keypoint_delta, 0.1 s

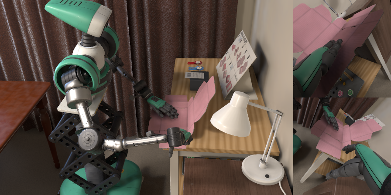R 85 924 1080, 4 98 20, 27 -20 94, 90, tips 37 5 126, 24 110 122, 6 110 125, -10 42 78, -24 40 76. L 25 1039 1455, 21 95 -21, -74 30 60, 30, tips 55 -104 74, 27 -145 95, 4 -154 101, -18 -145 97, -40 -123 86. Base. Camera 1798, -3 52 85, 100 5 0

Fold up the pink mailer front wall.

R502501500498501494501499505t484482497i500496502m500497500r501499489l503499484 L506515498491498502469514520t500500500i500501502m500523520r501510510l500501500
